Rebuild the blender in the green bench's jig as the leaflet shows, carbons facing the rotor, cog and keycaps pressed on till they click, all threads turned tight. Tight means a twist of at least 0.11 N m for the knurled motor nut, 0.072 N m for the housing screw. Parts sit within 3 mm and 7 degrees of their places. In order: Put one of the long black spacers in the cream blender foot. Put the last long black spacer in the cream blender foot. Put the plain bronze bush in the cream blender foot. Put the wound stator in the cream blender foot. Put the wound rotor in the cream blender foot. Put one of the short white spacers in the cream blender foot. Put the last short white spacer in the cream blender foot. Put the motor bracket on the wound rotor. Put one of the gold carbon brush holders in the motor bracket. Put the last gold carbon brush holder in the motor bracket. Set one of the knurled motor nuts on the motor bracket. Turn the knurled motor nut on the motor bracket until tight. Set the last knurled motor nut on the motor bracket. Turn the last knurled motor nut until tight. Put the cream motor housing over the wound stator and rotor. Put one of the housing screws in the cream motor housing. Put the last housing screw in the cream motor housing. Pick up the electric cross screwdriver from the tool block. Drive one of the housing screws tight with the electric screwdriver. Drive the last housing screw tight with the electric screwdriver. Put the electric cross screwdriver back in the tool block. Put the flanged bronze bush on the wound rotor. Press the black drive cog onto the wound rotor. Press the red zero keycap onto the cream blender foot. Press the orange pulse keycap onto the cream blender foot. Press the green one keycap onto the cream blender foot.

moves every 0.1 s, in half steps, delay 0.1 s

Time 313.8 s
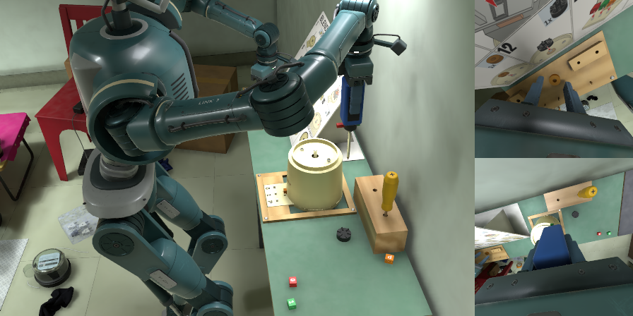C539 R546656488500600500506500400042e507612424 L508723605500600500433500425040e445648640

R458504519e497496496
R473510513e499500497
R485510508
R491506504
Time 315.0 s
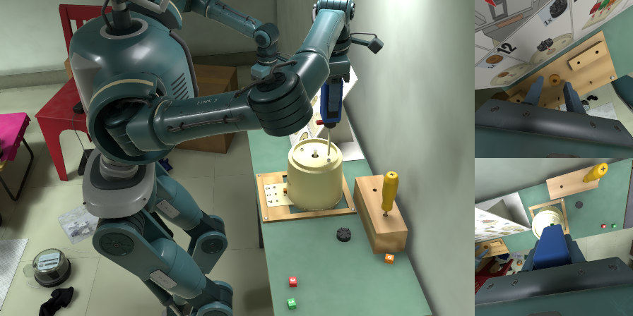C539 R538658492500600500506500400042e507610423 L508723605500600500433500425040e445648640

R502506505
R502508505
R501504503
hold
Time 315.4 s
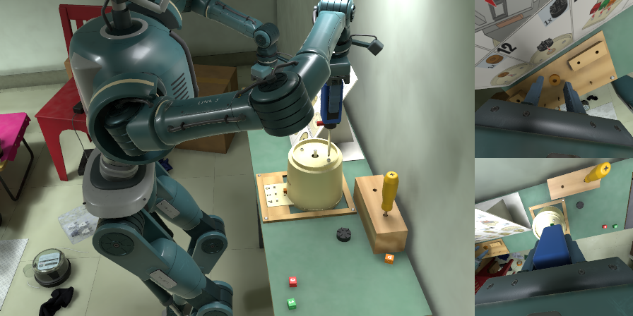C539 R538659493500600500506500400042e507611424 L508723605500600500433500425040e445648640

R500498500
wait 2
R500500500
R500506500
R500510500
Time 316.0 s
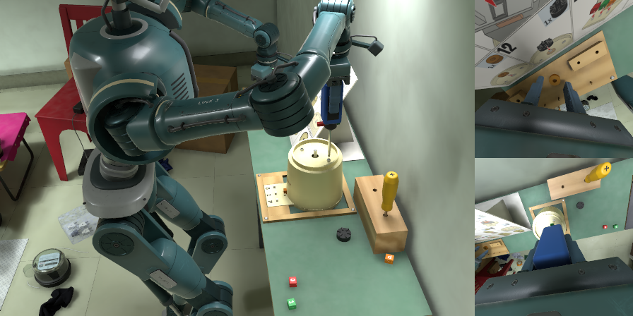C539 R538660493500600501506501400042e507611424 L508723605500600500433500425040e445648640

R500510500
R500510500
R500510500
R500510500
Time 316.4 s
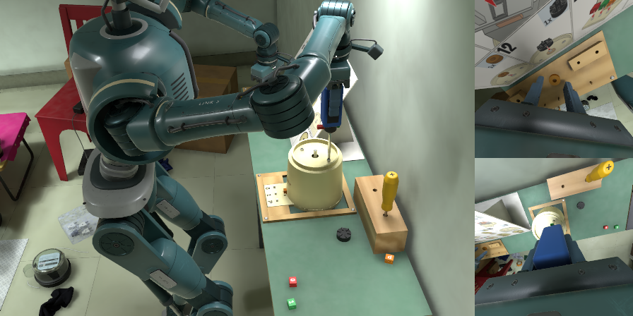C539 R538662493500600500506500400042e508612424 L508723605500600500433500425040e445648640

R500512500
hold
R500510500
hold
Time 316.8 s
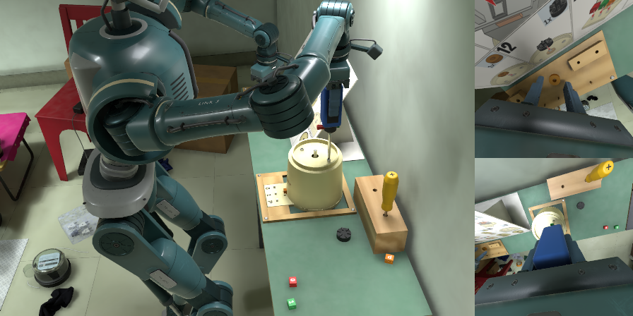C539 R538662493500600500506500400042e508612424 L508723605500600500433500425040e445648640

hold
hold
hold
hold
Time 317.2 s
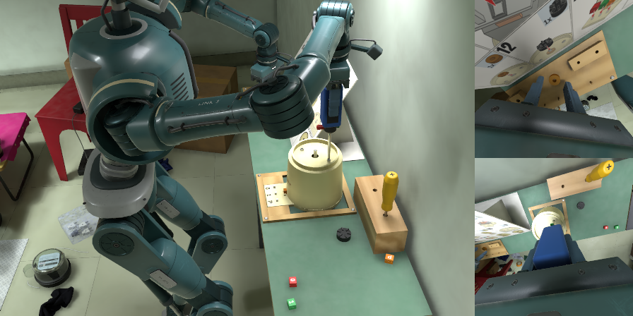C539 R538662493500600500506500400042e508612424 L508723605500600500433500425040e445648640

hold
hold
R500510500
hold
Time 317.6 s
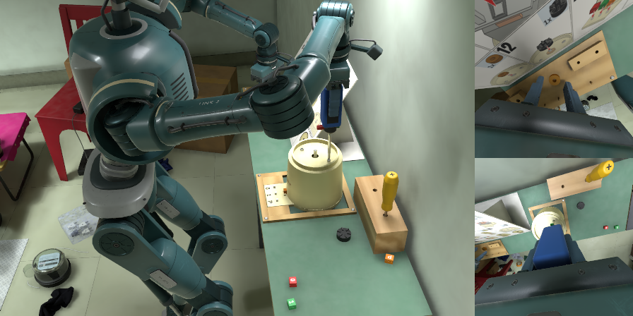C539 R538662493500600500506500400042e508612424 L508723605500600500433500425040e445648640

hold
hold
hold
hold
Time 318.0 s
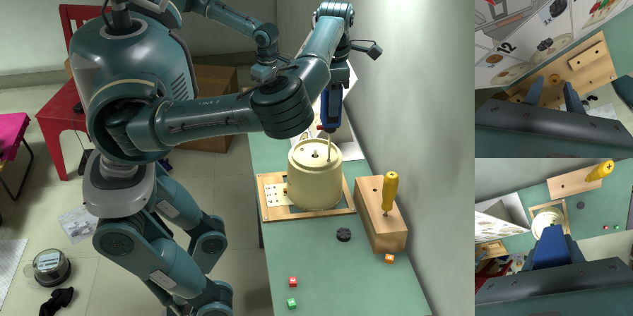C539 R538662493500600500506500400042e508612424 L508723605500600500433500425040e445648640

R500510500
hold
hold
hold
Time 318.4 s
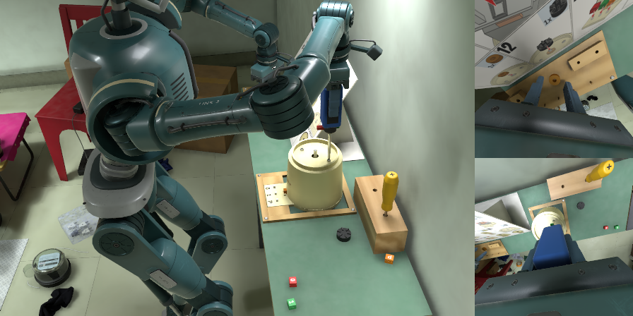C539 R538662493500600500506500400042e508612424 L508723605500600500433500425040e445648640

R500510500
hold
hold
hold
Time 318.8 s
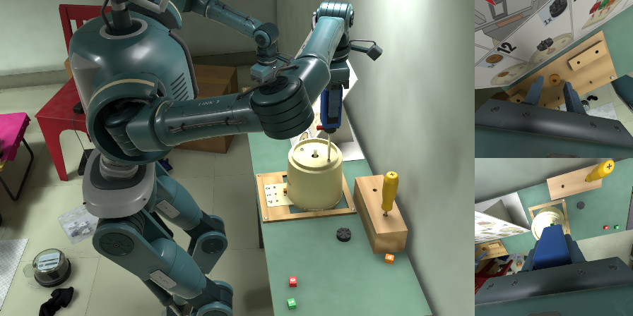C539 R538662493500600500506500400042e508613424 L508723605500600500433500425040e445648640

R502510501
hold
R500510500
hold
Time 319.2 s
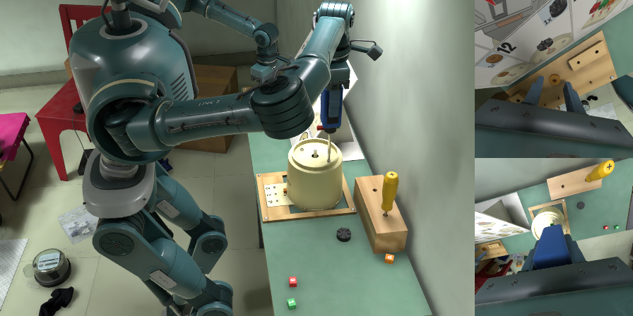C539 R538662493500600500506500400042e508613424 L508723605500600500433500425040e445648640

hold
hold
hold
R500510500
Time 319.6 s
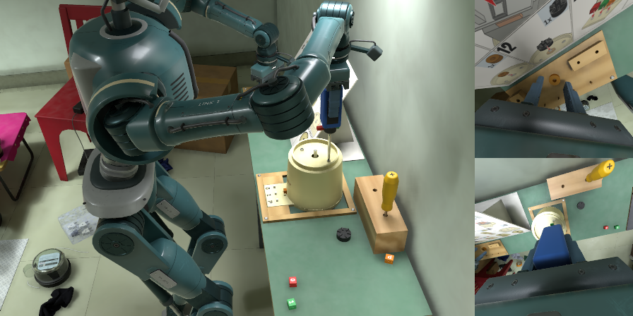C539 R538662493500600500506500400042e508613424 L508723605500600500433500425040e445648640

hold
hold
hold
hold
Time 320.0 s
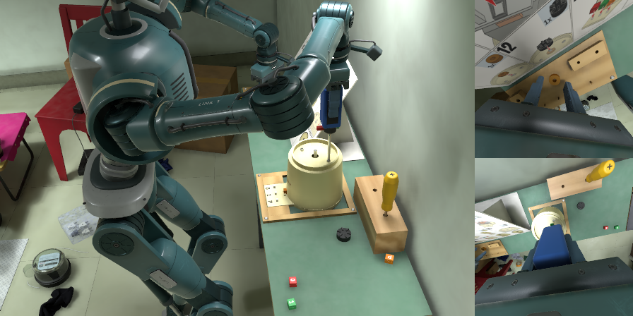C539 R538662493500600500506500400042e508613424 L508723605500600500433500425040e445648640

hold
hold
hold
hold
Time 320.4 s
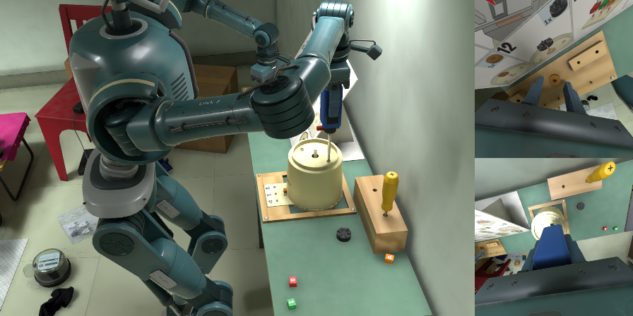C539 R538662493500600500508500400042e508613424 L508723605500600500433500425040e445648640

hold
hold
hold
hold
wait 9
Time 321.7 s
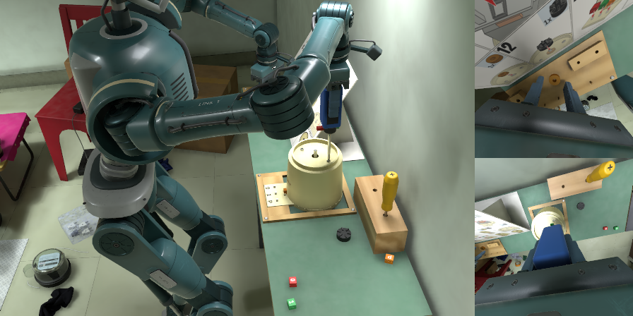C539 R538662493500600500507500400042e508613424 L508723605500600500433500425040e445648640

R502510501500500500500
R502508501500496500500
hold
R501506498502496501500
hold
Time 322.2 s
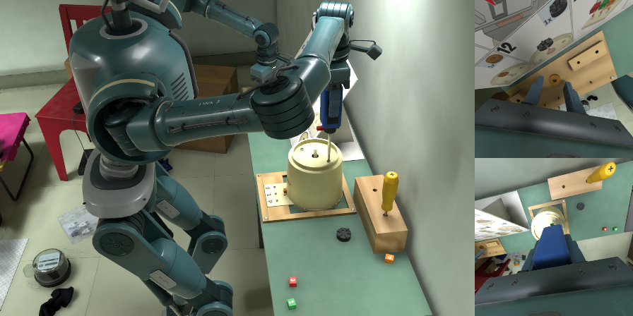C539 R538662493500600500509500400042e508613424 L508723605500600500433500425040e445648640

R500506500
hold
hold
R499498502
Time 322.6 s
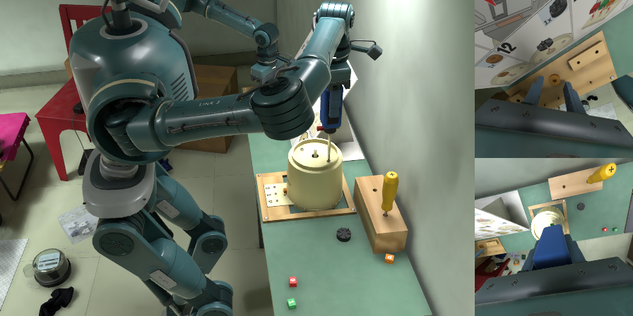C539 R538662493500600500510500401042e508613424 L508723605500600500433500425040e445648640

R499488502
R494470506500500500500
R484456512
R465462527500504500500
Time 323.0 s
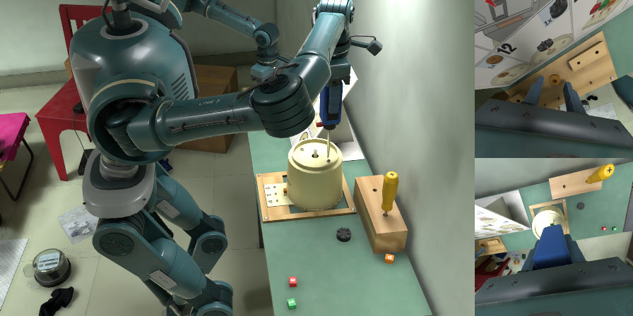C539 R537659493500600500510500401042e508612424 L508723605500600500433500425040e445648640

R451478537500506500500
R446498542500504500500
R453512538500504500500
R465516527
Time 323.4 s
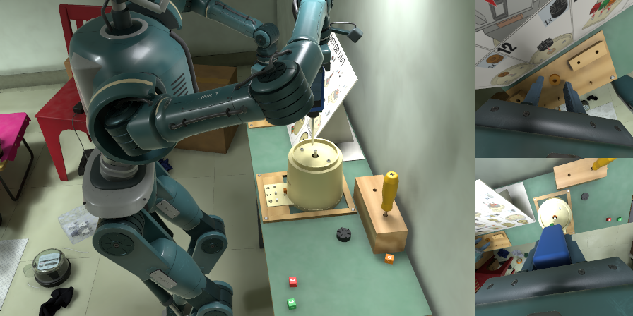C539 R528656501500600500507500400042e508608428 L508723605500600500433500425040e445648640

R477516517
R489512508
R495508504500502500500
R498502504
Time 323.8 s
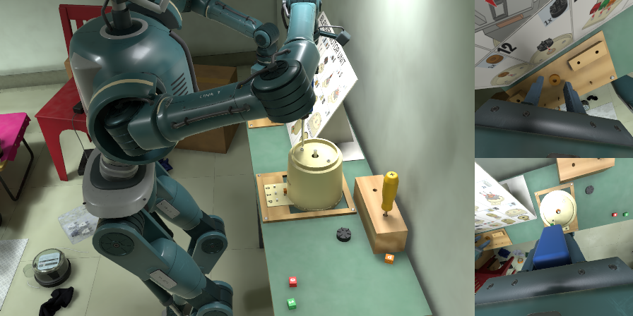C539 R523659504500600500506500400042e508609430 L508723605500600500433500425040e445648640

hold
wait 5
R500500500
R501500503
hold
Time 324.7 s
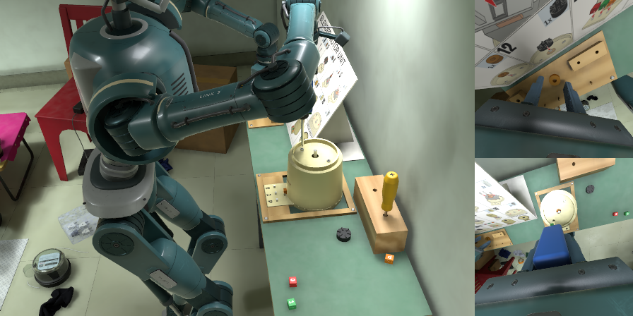C539 R523659504500600500505500400042e509609430 L508723605500600500433500425040e445648640

R499500502
hold
hold
hold
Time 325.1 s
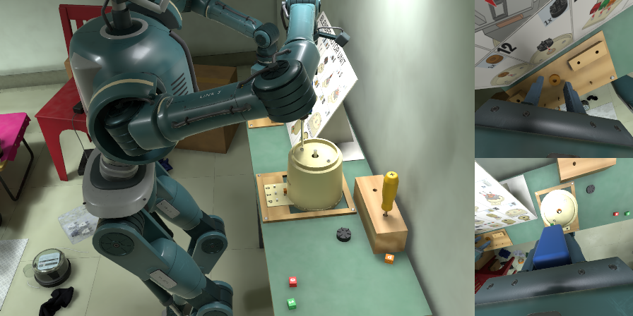C539 R523660505500600500505500400042e509609431 L508723605500600500433500425040e445648640

R500500500
R500504500
R500508500
R500510500
R500510500
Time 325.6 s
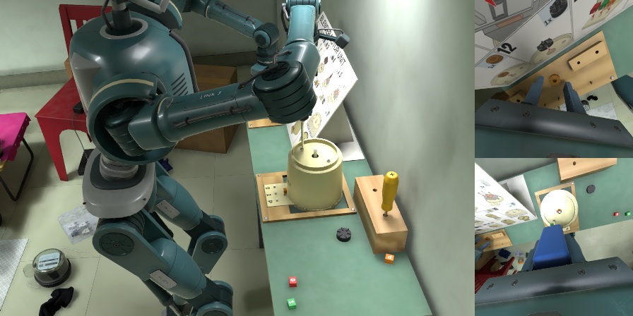C539 R523661505500600500505500400042e509610431 L508723605500600500433500425040e445648640

R500510500
hold
R502510501
hold
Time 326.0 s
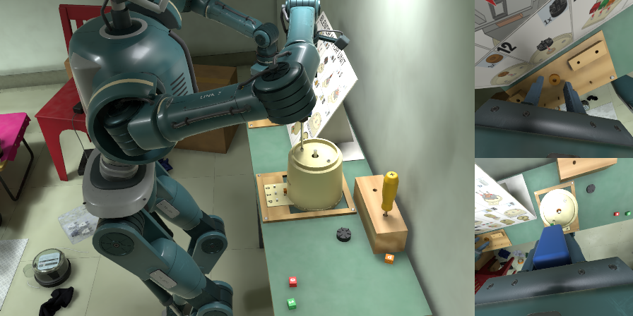C539 R523661504500600500505500400042e509610431 L508723605500600500433500425040e445648640

hold
R500508500
hold
hold
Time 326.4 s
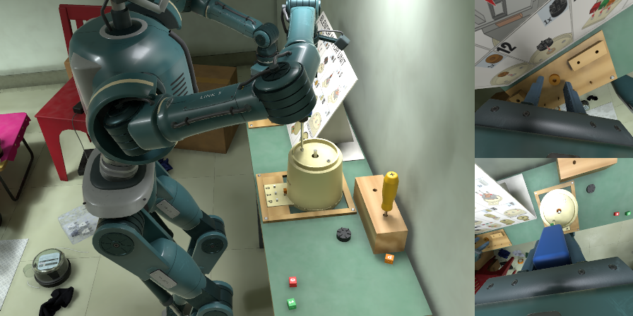C539 R523662504500600500505500400042e509610431 L508723605500600500433500425040e445648640

R502508501
hold
hold
hold
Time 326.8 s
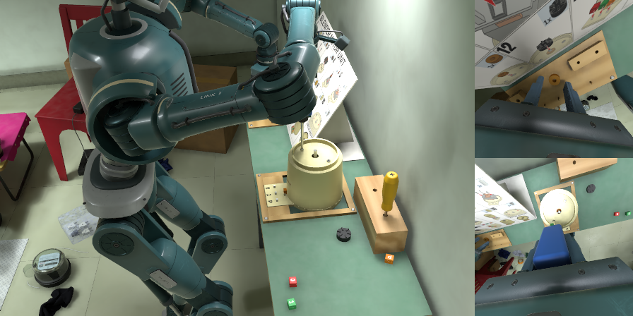C539 R523662504500600500505500400042e509610431 L508723605500600500433500425040e445648640

hold
R502510501
hold
R502508501
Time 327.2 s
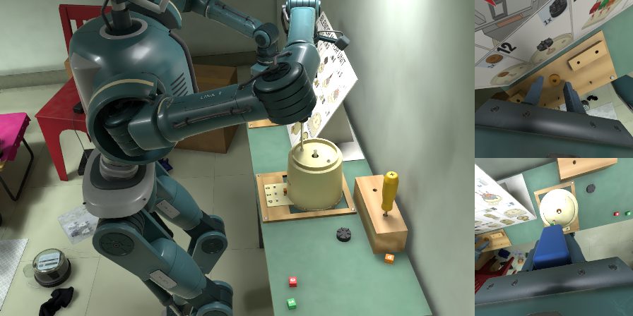C539 R523662504499600500505500400042e509610431 L508723605500600500433500425040e445648640

hold
R500508500
hold
hold
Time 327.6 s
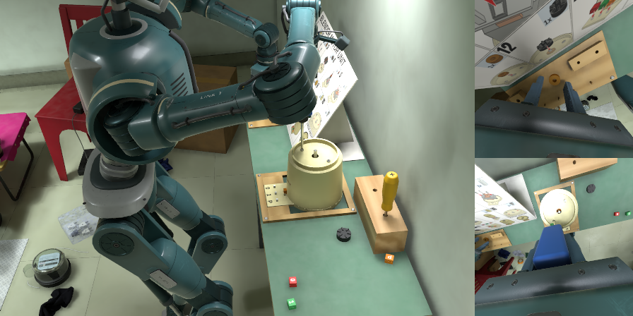C539 R523662504500600500505500400042e509610431 L508723605500600500433500425040e445648640

R502508501
hold
hold
R502510501
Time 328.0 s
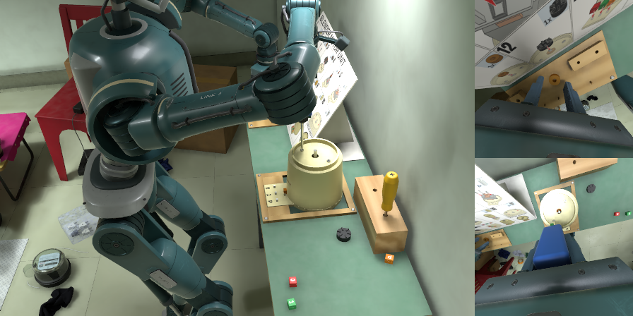C539 R523662504499600500505500400042e509610431 L508723605500600500433500425040e445648640

hold
hold
R500508500
hold
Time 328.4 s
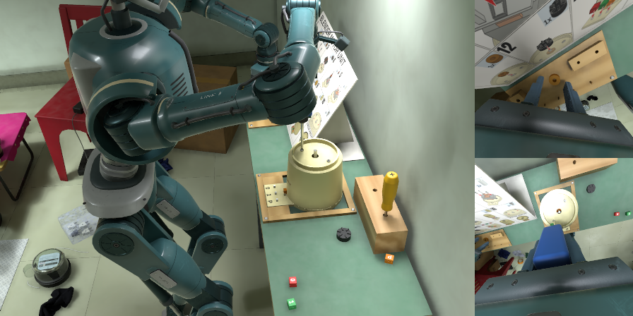C539 R523662504499600500505500400042e509610431 L508723605500600500433500425040e445648640

hold
R502508501
hold
R502510501
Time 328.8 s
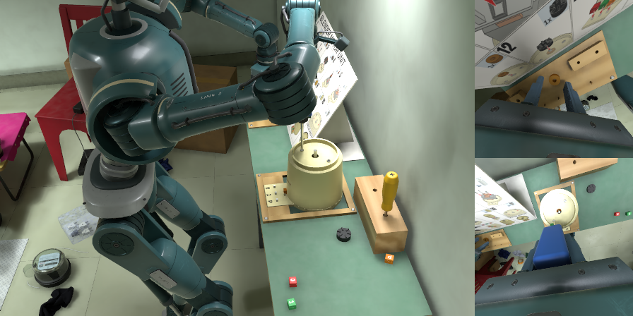C539 R523662504500600500505500400042e509610431 L508723605500600500433500425040e445648640

hold
hold
hold
hold
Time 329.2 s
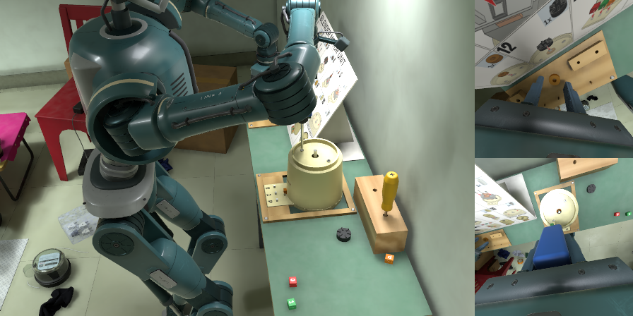C539 R523662504500600500505500400042e509611431 L508723605500600500433500425040e445648640

hold
hold
hold
hold
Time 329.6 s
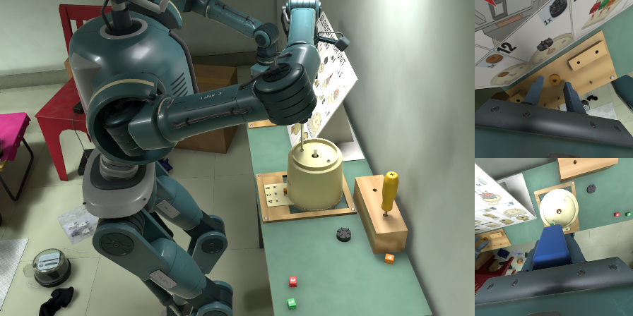C539 R523662504499600500506500400042e509611431 L508723605500600500433500425040e445648640

hold
R500510500
hold
R500508500
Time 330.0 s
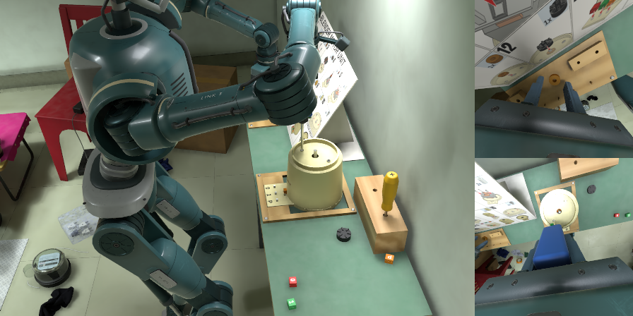C539 R523662504499600500507500400042e509611431 L508723605500600500433500425040e445648640

hold
hold
hold
hold
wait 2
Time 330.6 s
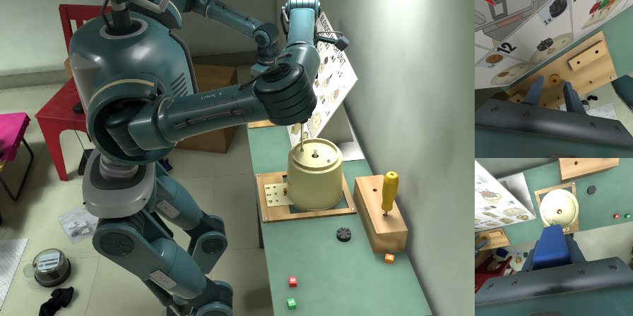C539 R523662504500600500508500400042e509611431 L508723605500600500433500425040e445648640

R502510501
hold
R502508501
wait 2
R502506501502500501500
R502506501502494501500
R502504501503492499500
R500504500501494498500
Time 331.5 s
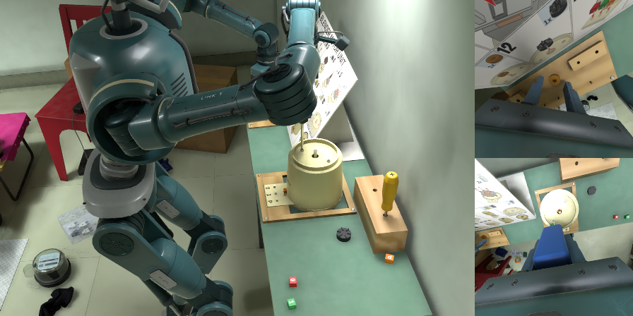C539 R523662504499600500510500401042e509611431 L508723605500600500433500425040e445648640

R500504500501496498500
hold
hold
R502494501
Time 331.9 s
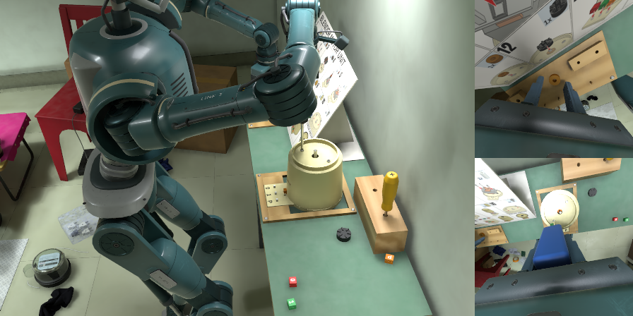C539 R523662504500600500513500401042e509611430 L508723605500600500433500425040e445648640

R502484501
R503466499
R506454497
R520458488500502500500
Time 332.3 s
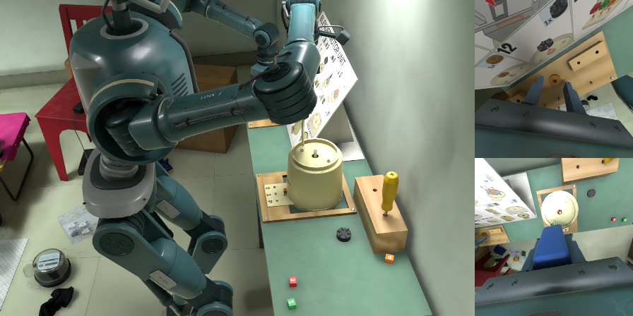C539 R524658504500600500513500401042e509610430 L508723605500600500433500425040e445648640

R534470479
R555486466500504500500
R570500458500504500500
R581512450500506500500
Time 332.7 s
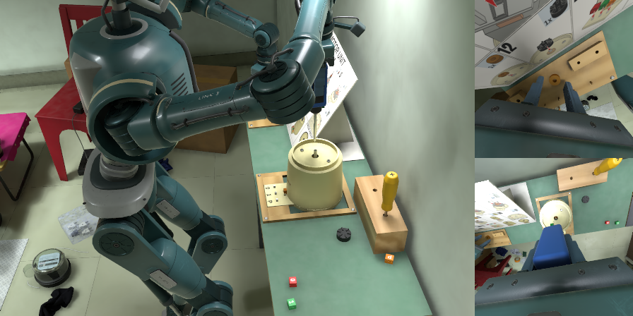C539 R532653499500600500511500401042e508609429 L508723605500600500433500425040e445648640

R584520447500506500500
R581534450
R576550454500504500500e506526494
R568560461501504498500e506526497
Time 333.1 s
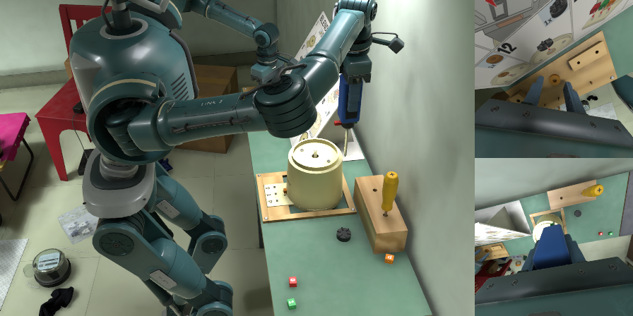C539 R551661488499600501508501400042e509615426 L508723605500600500433500425040e445648640

R559560466499504497500
R546552472
R536538479500502500500
R524524485
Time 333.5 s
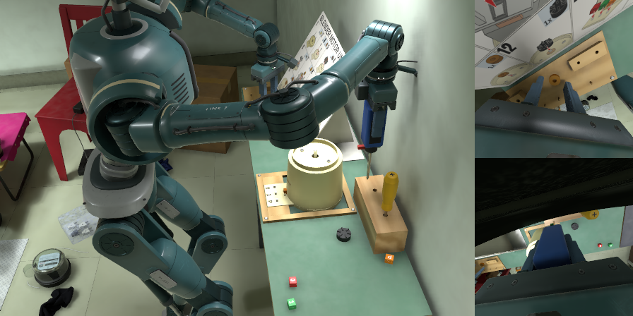C539 R561671482500600500506500400042e511620426 L508723605500600500433500425040e445648640

R516516491
R509510496
R505504498
R503500499
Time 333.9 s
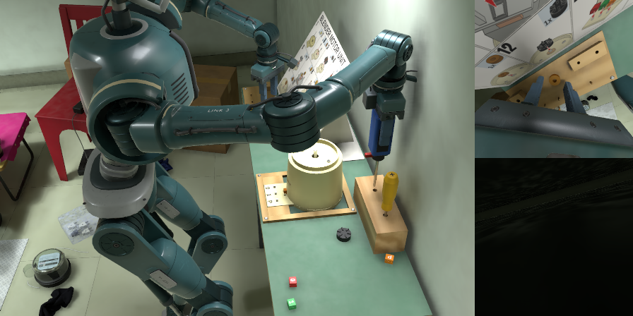C539 R564675481500600501505501400042e511622427 L508723605500600500433500425040e445648640

hold
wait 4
R501496498498502499500
R501498498
R500502500
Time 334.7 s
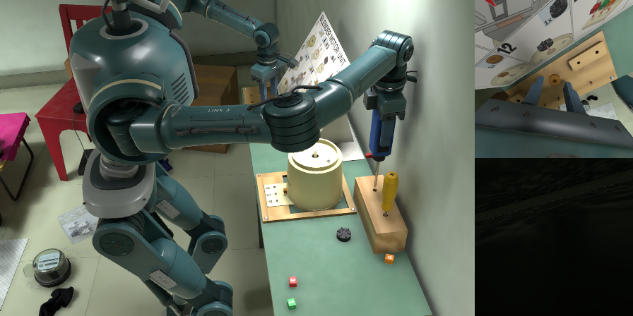C539 R565675480500600500505500400042e511622427 L508723605500600500433500425040e445648640

R498506499
R498508499
R500508500
R500510500
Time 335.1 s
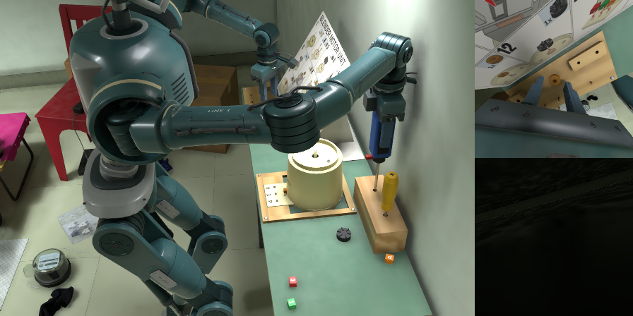C539 R565676480500600500504500400042e511623427 L508723605500600500433500425040e445648640

R500510500
R500508500
R500506500
hold
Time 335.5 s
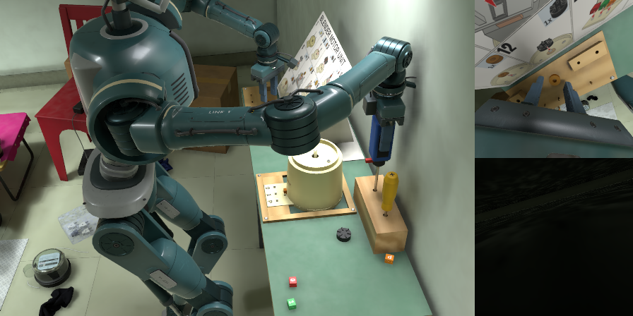C539 R565678480500600500504500400042e512624427 L508723605500600500433500425040e445648640

hold
hold
R500510500 L498510499
R500524500 L498520499
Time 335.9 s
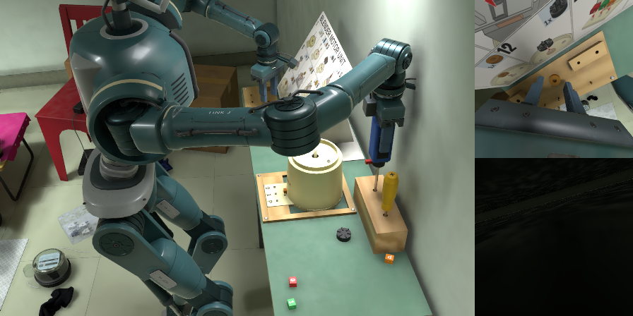C539 R565680480500600500504500400042e512624427 L508723604500600500433500425040e445648640

R500544500 L497524501
R500552500 L497520501
R500546500500498500500 L498514499
R500530500 L500510500
